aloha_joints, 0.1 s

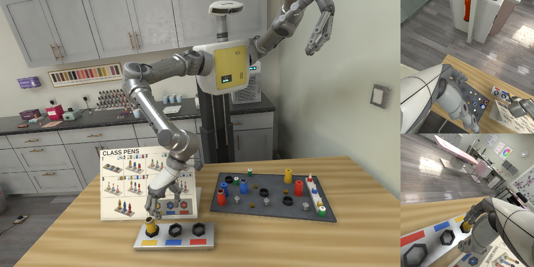R joints 62 76 -89 74 -119 71 -68, 580 -621 109, -1 -1 -100, 5 -100 1, 49, tips 13 18 134, 25 83 135, 7 83 135, -11 44 71. L joints 110 2 -31 33 71 -101 81, 693 -203 585, -42 -54 -73, -79 -17 59, 104, tips 9 10 133, 25 -112 135, 6 -113 135, -11 -113 131. Torso joints 895. Base. Camera 1109 -708 593, -83 38 -40, 46 88 -12
[1.919, 0.043, -0.546, 0.583, 1.246, -1.759, 1.419, 1.00, 0.009, 0.010, 0.133, 0.025, -0.112, 0.135, 0.006, -0.113, 0.135, -0.011, -0.113, 0.131, 1.090, 1.329, -1.547, 1.291, -2.084, 1.232, -1.189, 0.48, 0.013, 0.018, 0.134, 0.025, 0.083, 0.135, 0.007, 0.083, 0.135, -0.011, 0.044, 0.071, 0.895, 0.000, 0.000, 0.000]

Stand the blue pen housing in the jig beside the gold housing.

[1.917, 0.043, -0.546, 0.590, 1.245, -1.760, 1.423, 1.00, 0.009, 0.010, 0.133, 0.025, -0.112, 0.135, 0.006, -0.113, 0.135, -0.011, -0.113, 0.131, 1.144, 1.245, -1.568, 1.305, -2.074, 1.326, -1.089, 0.48, 0.013, 0.017, 0.134, 0.025, 0.083, 0.135, 0.007, 0.084, 0.135, -0.011, 0.044, 0.071, 0.895, 0.000, 0.000, 0.000]
